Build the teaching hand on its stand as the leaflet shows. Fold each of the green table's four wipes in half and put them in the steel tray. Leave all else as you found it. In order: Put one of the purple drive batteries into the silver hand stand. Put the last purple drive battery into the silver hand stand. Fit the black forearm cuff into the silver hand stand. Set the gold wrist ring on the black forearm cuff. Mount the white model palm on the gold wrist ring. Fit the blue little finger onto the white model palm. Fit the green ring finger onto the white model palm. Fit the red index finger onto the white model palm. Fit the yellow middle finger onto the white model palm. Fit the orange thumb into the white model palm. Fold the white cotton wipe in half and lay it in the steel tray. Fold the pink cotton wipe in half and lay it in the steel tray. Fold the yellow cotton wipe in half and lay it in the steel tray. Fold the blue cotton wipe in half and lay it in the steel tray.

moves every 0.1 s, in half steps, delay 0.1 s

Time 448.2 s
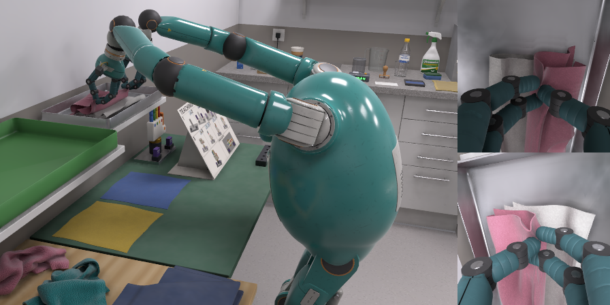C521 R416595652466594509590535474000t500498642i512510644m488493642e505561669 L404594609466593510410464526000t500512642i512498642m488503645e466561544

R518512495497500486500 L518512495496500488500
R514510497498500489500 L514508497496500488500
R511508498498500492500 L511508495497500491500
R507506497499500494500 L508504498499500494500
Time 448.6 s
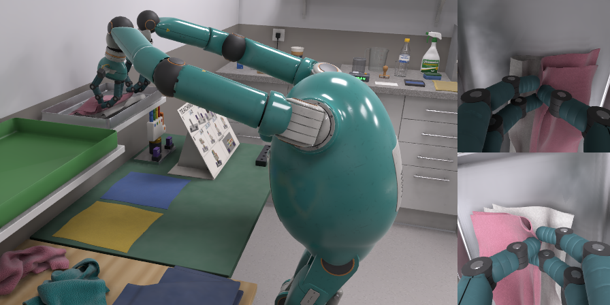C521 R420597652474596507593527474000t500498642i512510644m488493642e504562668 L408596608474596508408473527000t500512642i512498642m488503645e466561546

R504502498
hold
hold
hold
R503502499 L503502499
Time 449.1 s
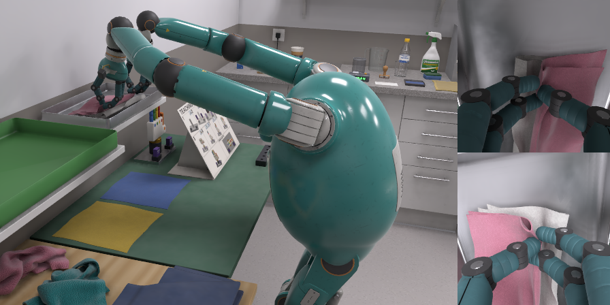C521 R420598651475597507593526474000t500498642i512510644m488493642e504562668 L408597608475597508407474527000t500512642i512498642m488503645e466562546

R507502497 L507504497
R511504498 L509504497
R511504498 L511504495t500480490
Rt500512493i500487495m500496497 L508502498t500485493i500503498m500510493
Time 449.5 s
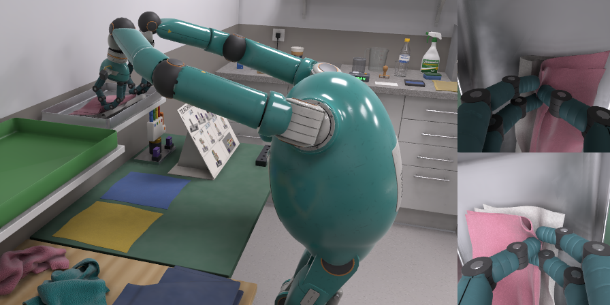C521 R422599651475597507593526474000t500498642i512510644m488493642e505562671 L410597607475596508407474526000t500512642i512498642m488503645e465562543

R503500499t500498500i500496499m500510502 Lt500495499i500495502m500495499
Rt500488503i500503502m500518504 Lt500502503i500489505m500484502
R500500500t500486504i500504502m500519504 L501500498t500504503i500489504m500484502
Rt500484505i500504502m500517505 Lt500505503i500492503m500486502
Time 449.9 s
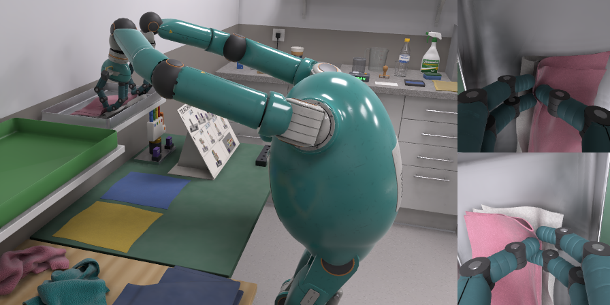C521 R423599651475597507593526474000t500497641i512512646m488498641e505562671 L410598607475596508407474527006t500513644i512489646m488491646e465562543

Rt500487505 Li500497501m500494501
Rt500496501i500501500 Lt500501500m500499500
Rt500497500i500504500m500506501 Lt500503500i500496500m500498500
R500498500i500503500 Lt500503500
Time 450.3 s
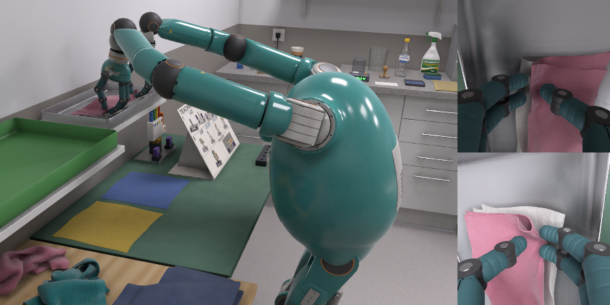C521 R423599651475597507593526474014t500484646i512515647m488514647e505562671 L411598607475597508407474527014t500516645i512485647m488485647e465562543

L500498500i500497500
hold
Rt500497500i500504500m500504500 Lt500504500i500497500m500496500
R500496500 L499498502
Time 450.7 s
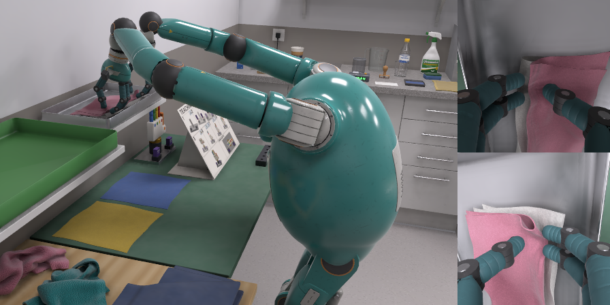C521 R423598651475597507593526474020t500481646i512518647m488518647e505562671 L411597607475597508407474527020t500519646i512482647m488482647e465562543

R500494500t500497500 L500494500i500497500m500496500
R501488498t500496500i500504500m500504500 L502488501t500503500i500496500m500496500
R503484499501500503500 L503484499501500503500t500504500i500496500m500496500
R506478499501500506500t500496500i500504500m500504500 L503478499501500506500t500504500i500495500m500496500
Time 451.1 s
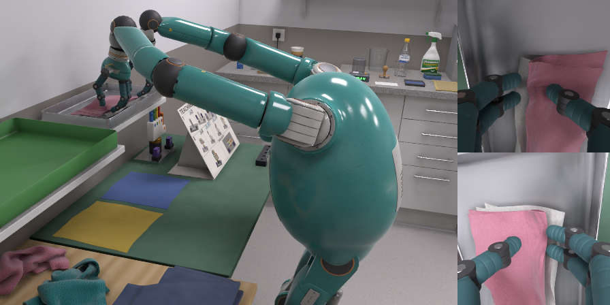C521 R423596650474596507593527474029t500477646i512522647m488522647e505561671 L411595607474596508407473526029t500523646i512478647m488477647e465561543

R506472499501500506500t500497500i500503500m500503500 L504470498501500506500t500504500m500497500
R507462497502500508500t500495500i500505500m500505500 L507460497502500508500t500504500i500496500m500496500
R509454497504500512500t500497500i500503500m500503500 L509454497504500512500t500504500i500497500
R511446498505500515500t500495500i500505500m500506500 L512448496505500515500t500505500i500495500m500495500
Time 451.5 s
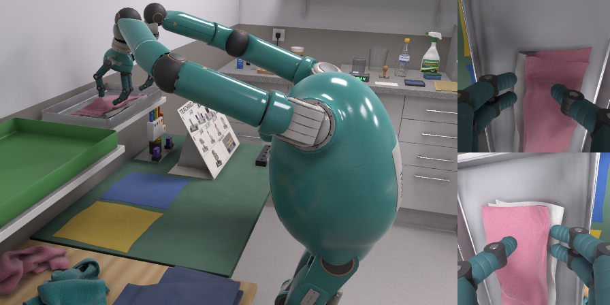C521 R424588650468594509591534475038t500472646i512527647m488527647e508557674 L412587607468594509409466526038t500528646i512473647m488473647e466557540

R514444497503500514500i500504500 L514444497505500515500
R515450495502500511500 L514452497502500511500
R515464495502500508500 L515466495503500507500
R508482498 L509482497
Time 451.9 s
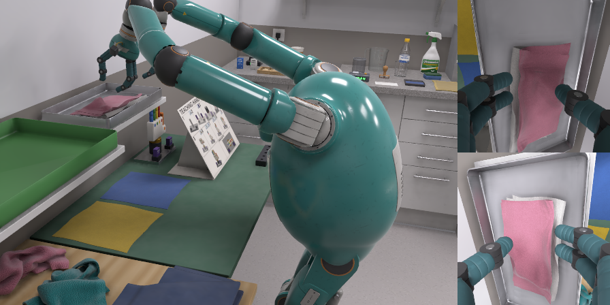C521 R427577649460591511587542475045t500468646i512531647m488531647e511552677 L415577606460591512413458525046t500532646i512469647m488470647e468552536

R503494499
L500500500
hold
R503500499t500496500i500504500m500503500 L503500499499500502500t500504500i500496500m500496500
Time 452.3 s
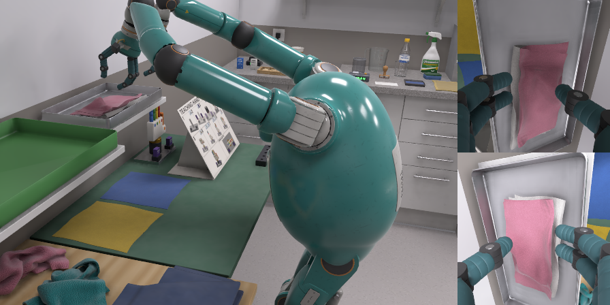C521 R428577649459591511587542475046t500468646i512531647m488531647e511552677 L415576606460591512413458525046t500532646i512469647m488469647e468552536

R517502497503498499500t500488500i500512500m500511500 L515500495497502501500t500512500i500488500m500488500
R534502491503496499500t500483500i500517500m500516500 L532502492498504499500t500516500i500483500m500483500
R556504487502494497500 L554504487497508498500i500487500
R573508483503492495500 L569508483494510498500
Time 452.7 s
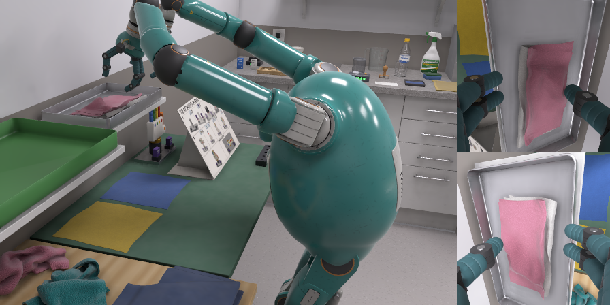C521 R435577647460591512588542478075t500453646i512545647m488545647e514552682 L422576604460591512414458528075t500546646i512455647m488455647e468552531

R584514481503488495500 L579514478494510498500
R587520481503488495500e532498542 L583518476493512496500
R581524482503488492500e527498535 L576522476493514496500t500501500
R569524486504486491500t500496500i500504500m500505500 L566524476492514497500t500504500i500496500m500496500
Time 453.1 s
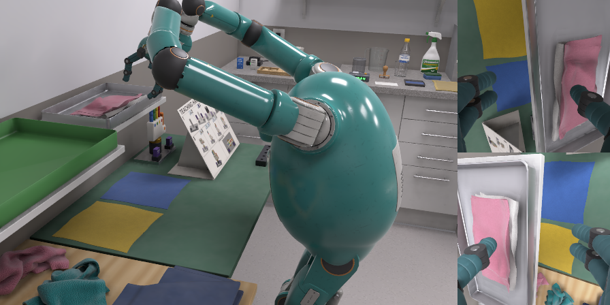C521 R453581643462592511591539488080t500451646i512548647m488547647e521552691 L439580599462592511416461538079t500549646i512453647m488452647e468552523

R560532489507480490500t500487500i500512500m500513500 L556534477491520496500t500513500i500487500m500488500
R552536494507474490500t500480500i500519500m500519500 L549536477489526495500t500521500i500481500m500481500e503506471
R547546495507472490500t500479500i500521500m500521500 L544544476489528495500t500519501i500479500m500479500
R544552495507472490500i500515499m500515499 L541552477489528495500t500512500i500485499m500485499
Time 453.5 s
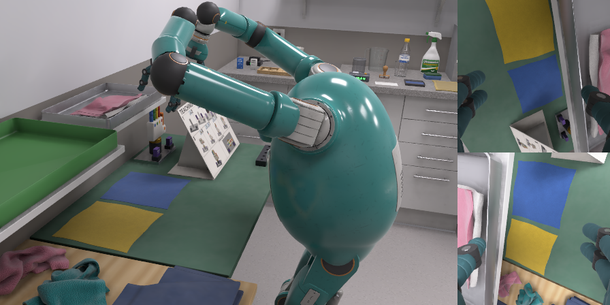C521 R465589642466594509594533506119t500431646i512567647m488567648e524555697 L451588594466593510424466555118t500568646i512433647m488433647e468554516

R541560496507470490500i500507499m500507499 L539560478487528494500t500507499
R535564497508470491500 L533562479489528495500t500504499
R528568497509472489500 L529566481489530495500t500502499
R523568498508472488500 L522568481489530495500
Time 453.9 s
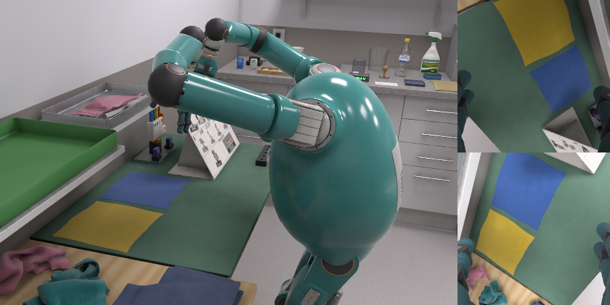C521 R474603641471595508592526528126t500425646i512574647m488574647e526561701 L458602589471595509437474573126t500575645i512426646m488426647e467560511

R516568498507470490500 L515570484489528495500
R507568500507472493500 L509568487491528496500
R502570501509472494500 L503568488491530499500
R497570501509470497500 L497568486492530502500
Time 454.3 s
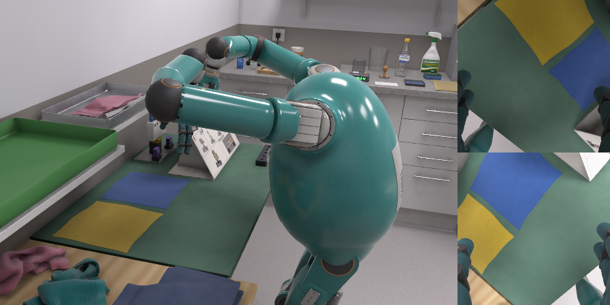C521 R476618641475597508585518550126t500425646i512574647m488574647e525569703 L460617586475596507455481587126t500575645i512426646m488426647e466568508

R493570503508470498500 L490570489492530502500
R491572503507470497500e499532504 L488572490492530502500e500532486
R488576507507470497500e498532503 L485574490493530503500e500530486
R486574507508470498500 L481574490493530503500
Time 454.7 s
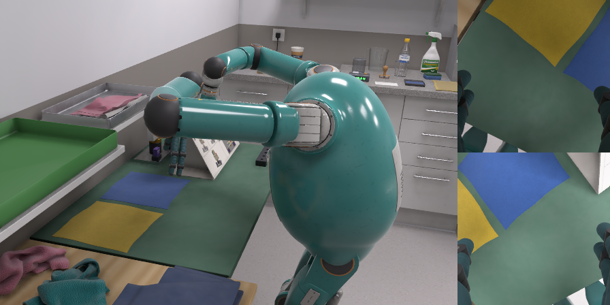C521 R474634642475597507572513569126t500425646i512574647m488574647e524576703 L458633584474596507476486596126t500575645i512426646m488426647e466575505

R486576507508470498500 L479576491493530500500
R483570508508470498500 L477570495493530503500
R483570508508470498500 L477570495493530503500
R483568508508470498500 L476568494493528503500
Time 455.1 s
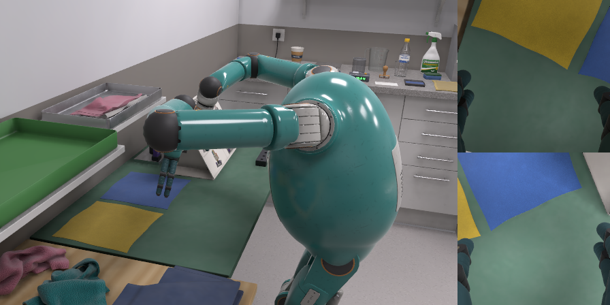C521 R471650643475597507554508584126t500425646i512574647m488574647e523585703 L453649582475597507499492600126t500575645i512426646m488426647e466584503

R481562507508476498500 L475562498493524503500
R478560507506484499500 L474560500494518501500
R475558510504486501500 L470560502496514502500
R472556510506486499500 L466558504495512504500
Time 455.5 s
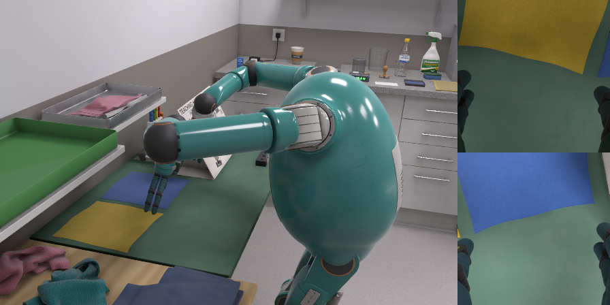C521 R466664645475596508541503591126t500425646i512574647m488574647e521592701 L447663582475596507514497599126t500575645i512426646m488426647e465591505

R467554510506488499500 L463554505495512504500
R466552509504488501500 L461552505496512502500e497520519
R466546509504488501500 L462546506496512502500e497516519
R470538509504490501500 L467536507498510503500e498516518
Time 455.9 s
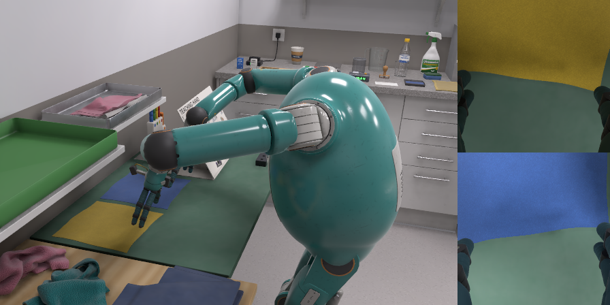C521 R458675647474596509532499595126t500425646i512574647m488574647e519597697 L438674583473596506523501597126t500575645i512426646m488426647e465595509

R477530506504494501500 L475530505498506503500
R483518503502496501500 L483520503499504502500
R492508502 L492510502
hold
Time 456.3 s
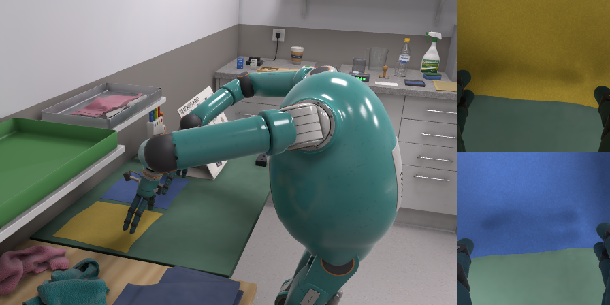C521 R455680648474596510528498596126t500425646i512574647m488574647e517600695 L434679584473596505527502596126t500575645i512426646m488426647e464598512

hold
hold
R500502500 L498502499
R498508499 L495508497
R497514498 L493514496
